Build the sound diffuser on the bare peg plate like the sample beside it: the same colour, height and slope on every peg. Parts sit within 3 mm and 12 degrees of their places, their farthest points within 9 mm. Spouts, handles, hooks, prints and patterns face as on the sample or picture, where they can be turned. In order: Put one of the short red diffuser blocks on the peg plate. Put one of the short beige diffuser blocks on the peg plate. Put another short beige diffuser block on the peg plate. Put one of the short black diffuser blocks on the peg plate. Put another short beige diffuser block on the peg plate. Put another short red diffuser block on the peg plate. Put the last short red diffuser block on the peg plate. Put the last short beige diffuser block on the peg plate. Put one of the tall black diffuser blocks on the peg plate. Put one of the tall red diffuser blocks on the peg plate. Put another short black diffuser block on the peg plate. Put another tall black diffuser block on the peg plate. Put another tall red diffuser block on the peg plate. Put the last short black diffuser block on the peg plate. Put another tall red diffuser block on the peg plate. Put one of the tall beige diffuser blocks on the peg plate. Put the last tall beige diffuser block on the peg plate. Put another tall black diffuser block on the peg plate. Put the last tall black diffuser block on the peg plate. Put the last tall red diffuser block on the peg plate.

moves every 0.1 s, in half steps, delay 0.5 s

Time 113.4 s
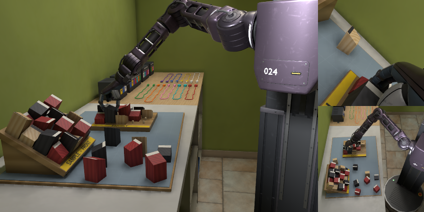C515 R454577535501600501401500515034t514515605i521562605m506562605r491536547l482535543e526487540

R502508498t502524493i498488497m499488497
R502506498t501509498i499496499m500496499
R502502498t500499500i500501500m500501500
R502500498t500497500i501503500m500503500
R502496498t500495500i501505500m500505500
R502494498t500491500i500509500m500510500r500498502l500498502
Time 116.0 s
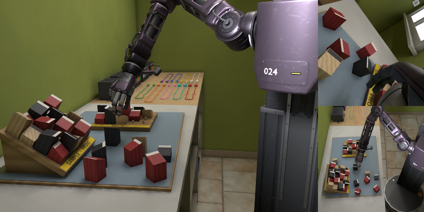C515 R474563478474596505484501401051t513507604i520571605m505571605r492534555l482533549e515467525

R510522476496480503500
R504508491
hold
hold
hold
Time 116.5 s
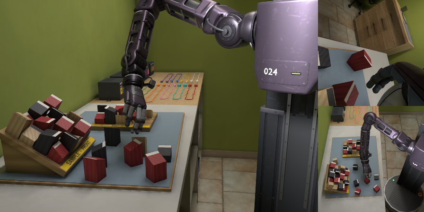C515 R483571452468593482550501414051t513507604i520571605m505571605r492534555l482533549e500476514

hold
hold
R502500500
hold
hold
hold
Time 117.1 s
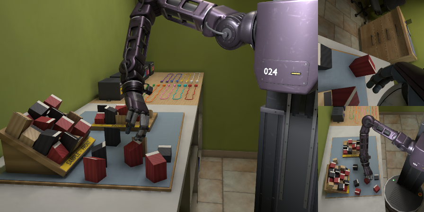C515 R483572451468593480553500415051t513507604i520571605m505571605r492534555l482533549e499478515

R500510498502498500500
R498522498
R500534498
R500536498t500505500i500495500m500495500
R502530500
R502522500t500505500i500495500m500495500
R502512500t500504500i500495500m500495500
R500506498t500504500i500495500m500495500
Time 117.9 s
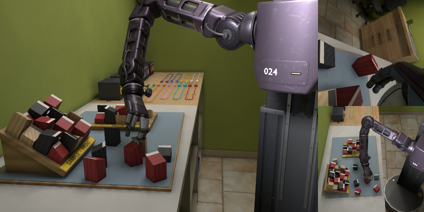C515 R483576451469593480554500416051t513507604i520571605m505571605r492534555l482533549e498481514

R502502498t500504500i500495500m500495500
R502500498t500505500i500498500m500498500
R502486500t501517497i499493499m500494498r500500498l501500499
R502470500t503529492i499488497m500489496l501500498
R502442498t503531490i498485496m500486495r500500498
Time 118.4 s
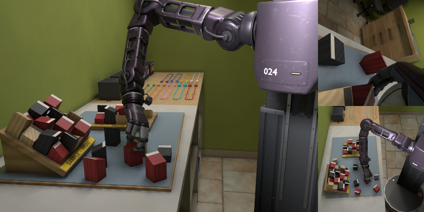C515 R483581451468593480554500416038t513513605i520563605m505564605r492534555l482533549e496486514

R502420498t503532490i498482496m499484495r500500498l500500498
R502412500r500500498l500500498
R503418506r500500498
R503446526500504500500t503532489i499483495r500500498l500501498
R504472552500510500500
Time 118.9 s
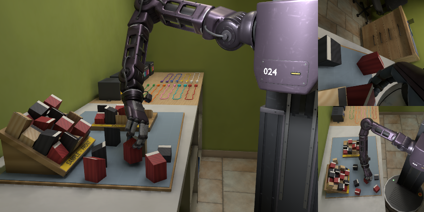C515 R483576451469593480554500416035t513516604i520563605m506563605r492534553l482533548e498480514

R506490584500516500500r500500498l500501498
R509496610500520500500
R512498624500522500500r500501498l500501498
R511498628500524500500
R509500631502524500500
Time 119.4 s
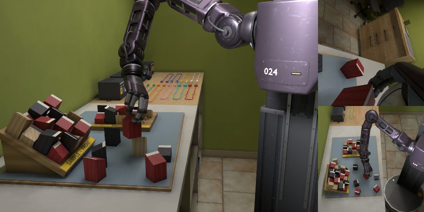C515 R483560456468593481551501414034t513515605i520562605m505562605r492534550l482534545e507465515

R509500631502524500500
R509500629502524500500r500501499
R509500629502524500500
R509500631502524500500
R509498629502524500500
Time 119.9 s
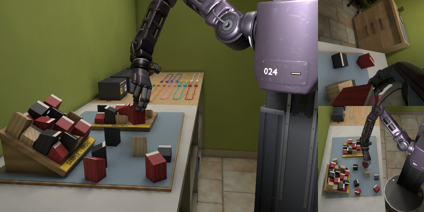C515 R486559489464593487532500405034t513515605i520562605m505562605r492535548l482535543e523462527

R509498629502524500500
R509498629504524499500
R509500629502524500500
R506502627502524500500
R507514621502524500500
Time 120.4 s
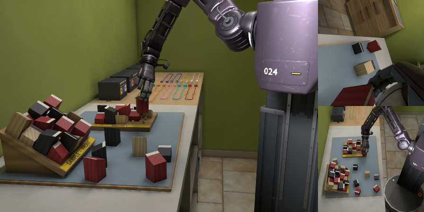C515 R488559518463593494514499401034t513515605i520562605m505562605r492536547l482535543e534463533

R506524607502522500500
R505528578502516500500
R501526549502510500500
R500516522
hold
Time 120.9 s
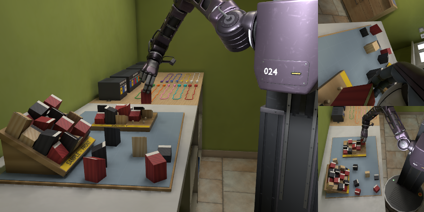C515 R490560550463593502494500400034t513515605i520562605m505562605r492536547l482535543e537471539

hold
hold
hold
R504500497502502500500
R506506497502504498500
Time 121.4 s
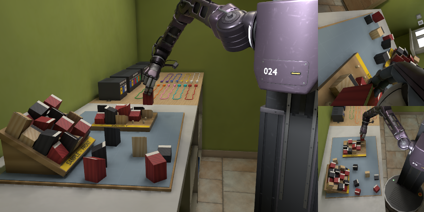C515 R491565562463593505486500401034t513515605i520562605m505562605r492536547l482535543e536480543

R505516495
R501526496
R497534496
R497534494
R499530494502502500500
R499524494502506500500
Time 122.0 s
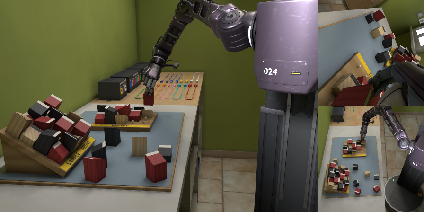C515 R492566562464593506485501401034t513515605i520562605m505562605r492536547l482535543e537480543

R501520496502510500500
R502520498500510500500
R500524498
R498526498500504498500
R498522498
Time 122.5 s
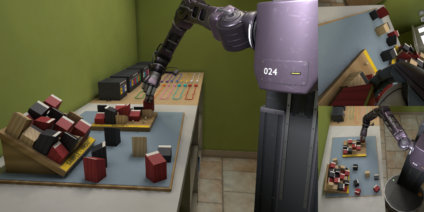C515 R491575562464593508482501402034t512515605i520562605m505562605r492536547l482535543e535486544

R498514498t507532489i498484496m500485495
hold
hold
R500508498500496500500t504517497i499492499m500492499
R500504498t499500500i501500500m499500500
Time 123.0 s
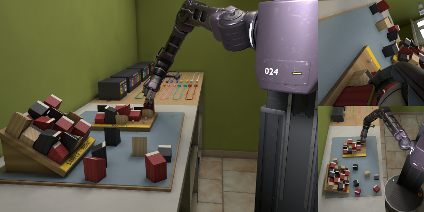C515 R492578562465593509478501403034t510515604i520561605m504562605r492536547l482535543e536488544

R500502498502496500500t500498500i500502500m500502500
R500498498t500496500i500504500m500504500
R502494498t501491500i499509500m500509500r500500501l500500501
R502490498500500500500t502493500m500509500r500499504l501497503
R501478496t502497500i500504500m501504500r500499503l500499503
R501466496498500500500r500499505l500498503
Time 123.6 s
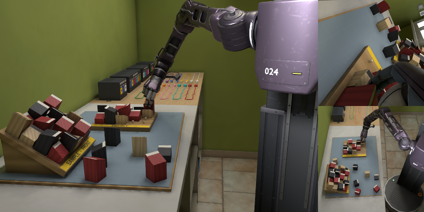C515 R492578562464593508480501402038t510513604i521563605m504564605r492536547l482535543e536488544

R502454491t501502500r500499504l500500504
R503452483498500498500r500499504
R505464460498500492500l500500503
R507484429497498486500
R511496396497498482500
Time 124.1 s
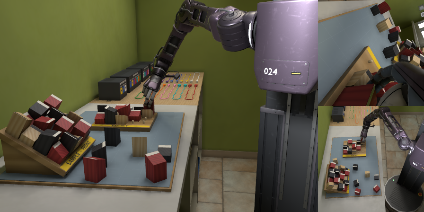C515 R492576562465593508480501402053t512506604i520571605m505572605r492535551l482533545e536485544

R513500375496496478500
R516500362495496476500
R516500360495496474500
R516498360495498474500
R515500359495496474500
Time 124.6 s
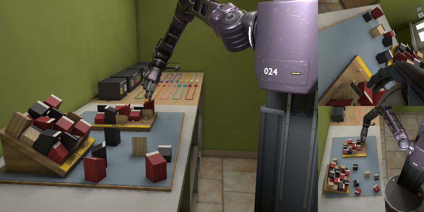C515 R493568553470595507481501402051t512508604i520571605m505571605r492534555l482533550e535474540

R516500360495496474500
R515500359495496474500
R516500360495498474500
R516500360495498474500
R514502363495498474500
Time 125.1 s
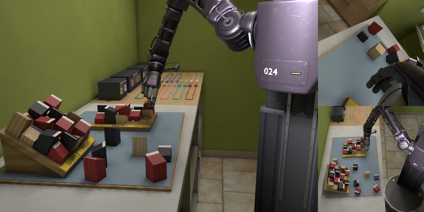C515 R497568520490599503483501401051t512508604i520571605m505571605r492534555l482533550e527464531

R514504361495496474500
R513522367495496476500
R513538379496498478500
R509544409495500485500
R505538440496500491500
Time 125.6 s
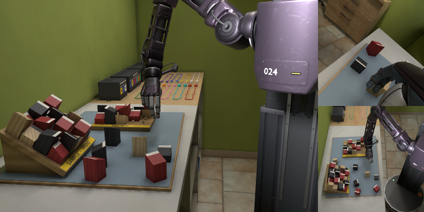C515 R501568486512599500486501401051t512508604i520571605m505571605r492534555l482533550e514463521

R503524471
hold
R500500498
hold
hold
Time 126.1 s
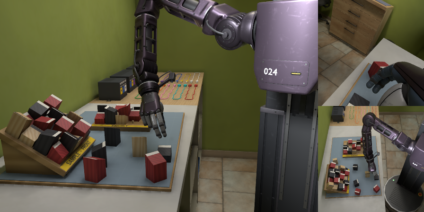C515 R504575458530595498489501401051t512508604i520571605m505571605r492534555l482533550e498476512

R500514498
R502530500
R502546500
R500552500t500505500i500495500m500495500
R500544498
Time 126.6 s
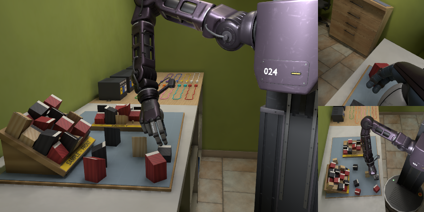C515 R504577456530595497489500401051t512508604i520571605m505571605r492534555l482533550e497478512

R502532500t500505500i500495500m500495500
R502516498t500504500i500495500m500495500
Rt500504500i500495500m500495500
R502502498t500504500i500495500m500495500
R502500498t500505500i499497500m500498500
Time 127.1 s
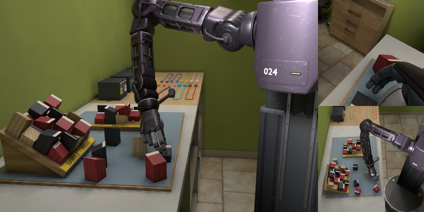C515 R504587456531595497489500401044t512511604i520567605m505568605r492534555l482533550e495489513

R502486500t501518497i499493499m500493498r500500498l501500498
R502470500t503529492i498487497m499488496
R500450502t503531490i499485496m499486495r500500497
R500440508t503532489i498482495m499483494l501500498
R492454532r500500498
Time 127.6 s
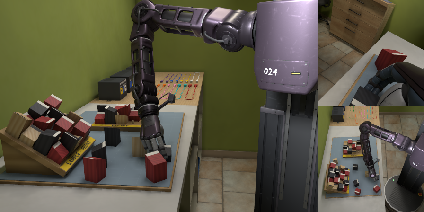C515 R504589456530595497489500401037t512513605i520562606m506563606r492534555l482533550e494491513

R487476560r500500498l500500498
R475494592i499482495r500500498l500500498
R471498614500502500500
R468500628r499500498l500500498
R468500630500502500500
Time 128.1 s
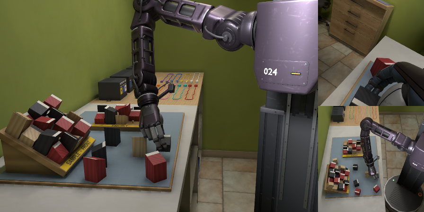C515 R504579458530595497489500401034t513516604i519562606m505562605r492534552l483533547e497479513

R468500630
R468500630
R468500630502502500500r500501499l500501499
R468500628
R469500622
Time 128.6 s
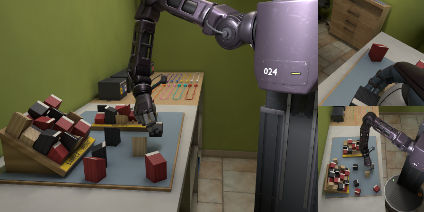C515 R497578486530595495487499401034t513516604i520562605m505562605r492533549l482533544e502474517

R471500612
R479502581
R487502551r500501499l500501500
R494500522
hold
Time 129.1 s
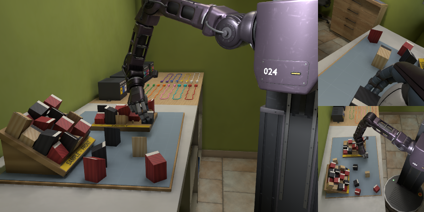C515 R489578518530595495486499401034t513516604i520562605m505562605r492534548l482534543e503481521

R500500498
hold
hold
R500510498502502500500
R499520496502504498500
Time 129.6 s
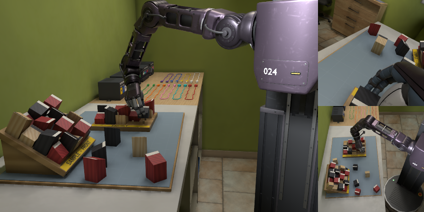C515 R486578530530595495486500401034t512516604i520562605m505562605r492535547l482535543e502488523

R499526496
R501524496500498500500
R502522498500492502500
R502522498500490500500
R502526498500492500500
R502528500
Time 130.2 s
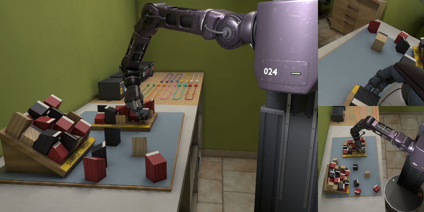C515 R486581530531595496484500401034t512516604i520562605m505562605r492535547l482535543e502491523

R502522500
hold
Rt500532489m500485495r500501500
hold
hold
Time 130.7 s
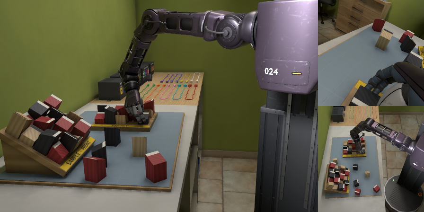C515 R486586530531595497490500401034t514515604i520562605m505562605r492535547l482535543e501496524

R502510500500504500500t500517496i499491498m499492498
R502506500500506500500t501500500i499500500m499500500r500499500
R502504498t500498500i500502500m500502500
R502500498t500496500i500504500m500503500
R502494498t499491500i500509500m500509500r500500501l500500501
R502492498t499493500m500509500r500498503l500499503
R502480498t499496500i499504500m500504500r500499505
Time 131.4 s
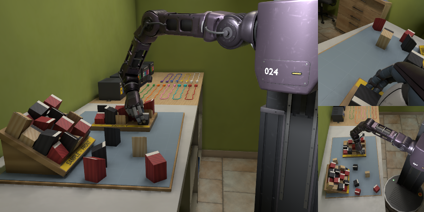C515 R486586530531595496488500401036t514514604i521563605m506563605r492536547l482535543e501496524

R502466498t499500500l501499504
R501442494t500501500r500500502l500500503
R503430485r500500502
R507440462500494502500t500501500l500500501
R510464435501488506500r500500503l501499502
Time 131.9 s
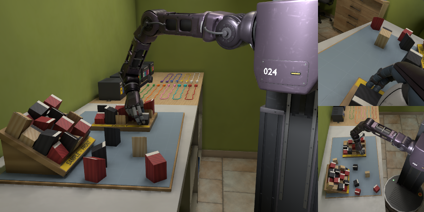C515 R486585530531595496487500401053t513506604i520572605m506572605r492533550l481534546e502495524

R514486404500480508500
R517494379500476510500
R519498366500474510500
R521498364500474512500
R521500364498474513500
